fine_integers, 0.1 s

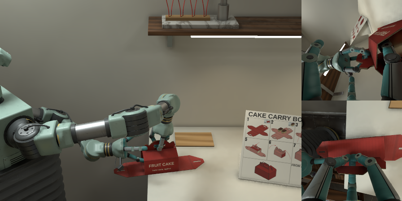R 576 -322 101, -7 18 -98, 32 -93 -19, 0, tips 0 -9 146, 5 -1 144, -7 6 146. L 508 -315 132, 68 -72 12, 9 -9 -99, 142, tips 0 83 147, 71 -41 146, -72 -41 146. Base. Camera -426 -1299 1102, 61 63 -48, 71 -70 0
57572,-32176,10140,-29156,-4845,586,0,0,-880,14628,547,-104,14431,-667,561,14634,50823,-31471,13239,-6556,16516,-18706,14210,0,8250,14684,7095,-4115,14633,-7153,-4117,14641,0,0,0

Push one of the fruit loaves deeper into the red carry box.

57587,-32176,10051,-29146,-4860,596,2593,0,1533,13020,-2257,-1308,12224,2143,-1351,12122,50873,-31464,13207,-6540,16517,-18684,14189,0,8366,14646,7124,-4139,14619,-7054,-4089,14596,4,-6,-1
